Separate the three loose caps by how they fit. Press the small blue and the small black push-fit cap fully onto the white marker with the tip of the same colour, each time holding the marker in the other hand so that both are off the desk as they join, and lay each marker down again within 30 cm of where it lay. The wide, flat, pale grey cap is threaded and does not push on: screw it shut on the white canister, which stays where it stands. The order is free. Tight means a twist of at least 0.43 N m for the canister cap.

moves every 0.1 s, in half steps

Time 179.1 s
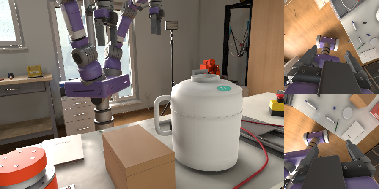C514 R466495447500600500467500406094e411427497 L523480525500600500467500406094e483433588

hold
R500504500 L500504500
R500516500e500516500 L500516500e500516500
R500530500e500532500 L500530500e500532500
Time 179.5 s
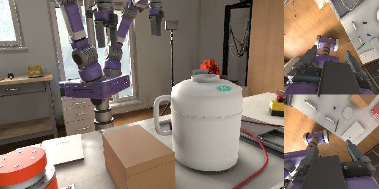C514 R466498448500600500467500406094e411428497 L522483525500600500467500406094e483434588

R500542500e500542500 L500542500e500542500
R500550500e500542500 L500550500e501542502
R500550500e500542500 L500550500e501542502
R500544500e500542500 L500544500e500540500
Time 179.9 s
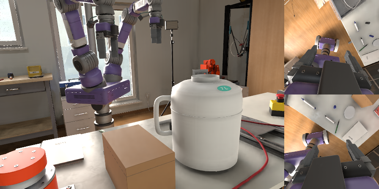C514 R466509447500600500467500406094e411438497 L523494525500600500467500406094e483444588

R500540500e500540500 L500542500e500540500
R500540500e500540500 L500540500e500540500
R500540500e500540500 L500538500e500540500
R500540500e500540500 L500538500e500540500
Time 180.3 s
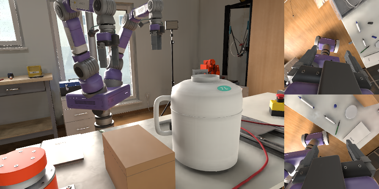C514 R466518447500600500467500406094e411447497 L523502525500600500467500406094e483453588

R500538500e500540500 L500540500e500540500
R500538500e500540500 L500538500e500540500
R500532500e498540501 L500532500e499540498
R500518500e498532501 L500520500e498532496
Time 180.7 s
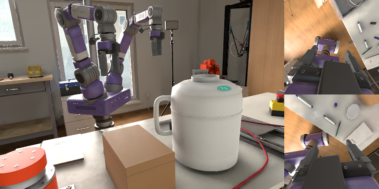C514 R466525447500600500467500406094e411456497 L523510525500600500467500406094e483461588

L500506500
hold
hold
hold
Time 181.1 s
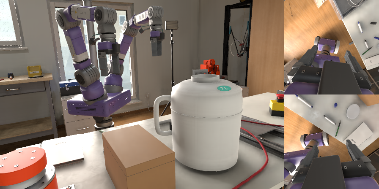C514 R466525447500600500467500406094e411457497 L523510525500600500467500406094e483463587

hold
R514510503500518500460
R531520507500538500460
R545526510500552500460
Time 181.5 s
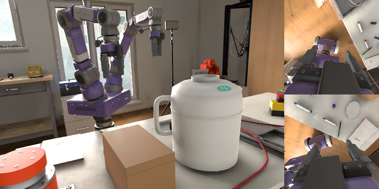C514 R471528448500600500449500414087e413458496 L523510525500600500467500406094e483463587

R550528512500560500500
R553530513500562500472
R553530513500564500500
R553530513500564500500
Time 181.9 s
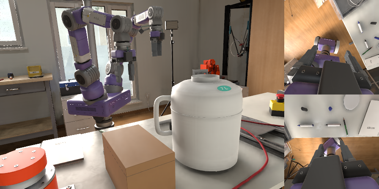C514 R482535451499600500415500447053e421459492 L523510525500600500467500406094e483463587

R553530513499564498500
R553530513499564498500
R553530513500564500500
R552532511500564500500
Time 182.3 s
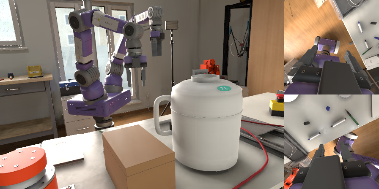C514 R493540454499600500401499487052e430462489 L523510525500600500467500406094e483463587

R554530510499564498500
R553530513499564498500
R553530513500564500500
R553530513500564500500
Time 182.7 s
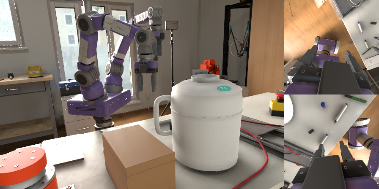C514 R506548457499600500409499541052e441465487 L523510525500600500467500406094e483463587

R553530513500564500500
R553530513499564498500
R553534513499564498500
R548550513500560500500
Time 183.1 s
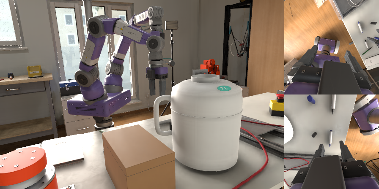C514 R517556460500600500438500579052e452470488 L523510525500600500467500406094e483463587

R545566510500554500500e550534497
R530572505500536500500
R514570503499518498500
R503558501
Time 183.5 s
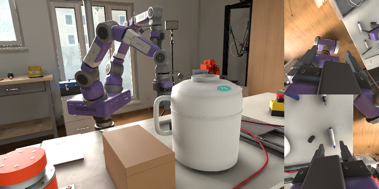C514 R523569461500600500458500591052e462477487 L523510525500600500467500406094e483463587

R500544500
R500524500500500500500
hold
hold
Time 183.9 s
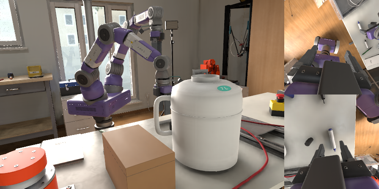C514 R523575461500600500459500591052e463479487 L523510525500600500467500406094e483463587

hold
hold
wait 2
R498520501500498500500
R497542503
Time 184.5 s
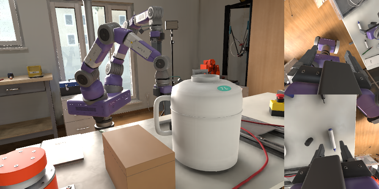C514 R523577461500600500458500591052e464479486 L523510525500600500467500406094e483463587

R497550503500498500500
R498548501500498500500
R498540501
R498532501
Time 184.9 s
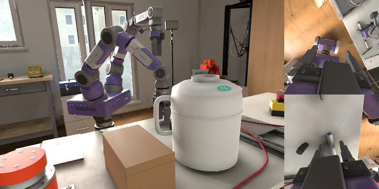C514 R522587462500600500457500590052e467484485 L523510525500600500467500406094e483463587

R500516500
hold
hold
R500500500500500500460
R500500500500500500460
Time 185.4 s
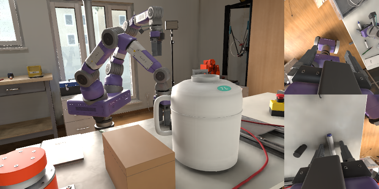C514 R522589462500600500457500590052e468484485 L523510525500600500467500406094e483463587

R500500500500500500460
hold
R500500500500500500466
hold
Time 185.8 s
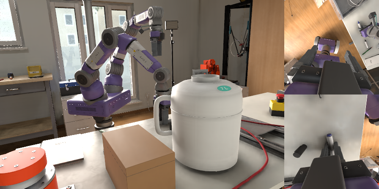C514 R522589462500600500457500590016e468484485 L523510525500600500467500406094e483463587

hold
hold
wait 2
R500472500 L495514476496508495460
R497442497501500497500 L489530448490516491460
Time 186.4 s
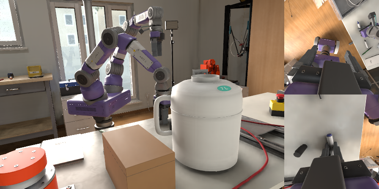C514 R522587462500600500457500590016e467483485 L522512523501600499464499407094e483463587

R476430484503500492500 L483540427486520486460
R454436471507500486500 L481546417483524485500
R435456458511500478500 L481548411482526483462
R426476451514500475500 L482548408482528483500
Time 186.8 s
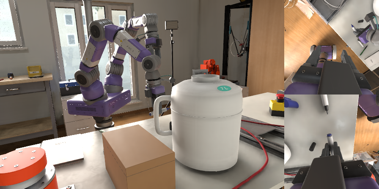C514 R513574456511599505457500590016e452474482 L519521506511599486448494415061e482465582

R421488446515500472500 L479548407481528484500
R421490446515500472500 L480550409481526484500
R420490447513498473500 L480548409481526484500
R421490446513498473500 L480548409482528483500
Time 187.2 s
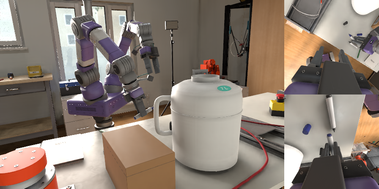C514 R496571444531594515457500590016e433471476 L514532485518594470431490428052e482468574

R421490446513500473500 L480548409482528483500
R420488447515500472500 L479546407481526484500
R420488448512498471500 L480546409481526484500
R425490449513498473500e453526470 L478546410480526482500
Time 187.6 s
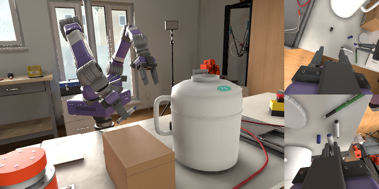C514 R478569432549584524457500590016e422474471 L510543466521587455417491445052e481475563

R433490454512500476500 L477546408480528482500
R441492462509500481500 L477546408481528484500
R453494470507500484500 L478548410483526485500
R465496478506500489500 L477548412483524485500
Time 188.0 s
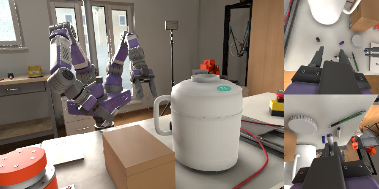C514 R465567423562573529457500590016e414480465 L505553446520577440407496464052e481486552

R479498487504500494500 L473548414487518488500
L474546420490512491500
L476542432493508494500
L476536443
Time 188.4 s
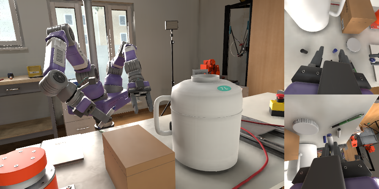C514 R463566421564571531457500590016e413482464 L499564429518571432403500474052e478502540

L479530455
L486524467
L492512482
hold
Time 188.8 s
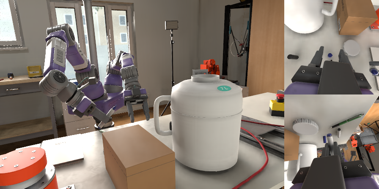C514 R463566421564571531457500590016e413482464 L496569421518571432403500475052e473514534

R500500500
hold
hold
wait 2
L501522502
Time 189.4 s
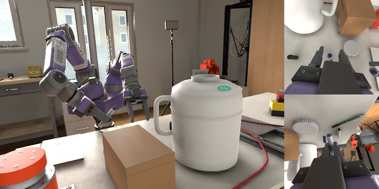C514 R463566421564571531457500590016e413482464 L496569421518571432403500474052e473514534

L502544504
L502554504
L501552502498500501500
L498546501
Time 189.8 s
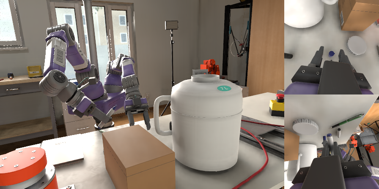C514 R463566421564571531457500590016e413482464 L496580422518571432403500474052e474518533

L500534500
L500518500
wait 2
L500500500500500500460
L500500500500500500460
L500500500500500500460
hold
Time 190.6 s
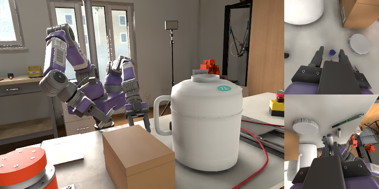C514 R463566421564571531457500590016e413482464 L496584422518570431403500474052e474521533

hold
hold
L500500500500500500460
L500500500500500500473
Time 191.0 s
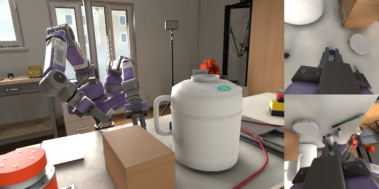C514 R463566421564571531457500590016e413482464 L496584422518570431403500474017e474521533

hold
hold
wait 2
L500470500
L498438501499500503500
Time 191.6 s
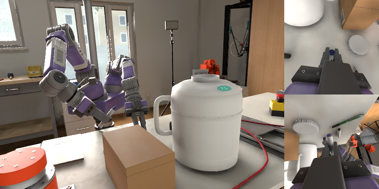C514 R463566421564571531457500590016e413482464 L496579422518570431403499474017e474519533

L491420504495498513500
L484422509493494525500
L481432512489492531500
L479446513488492533500
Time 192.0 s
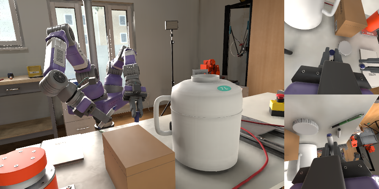C514 R463566421564571531457500590016e413482464 L492564424508568427407480471017e477507538

L479452513488492535500
L479454513488492535500
L479454513487492536500
L481452512487492536500
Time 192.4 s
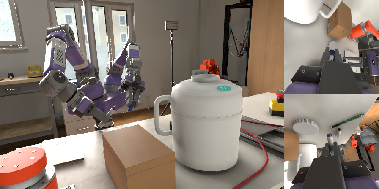C514 R463566421564571531457500590016e413482464 L488553426496561421418453468017e484499544

L481452512488492533500
L479456511490494532500
L472470505491494530500
L470488500490494523500
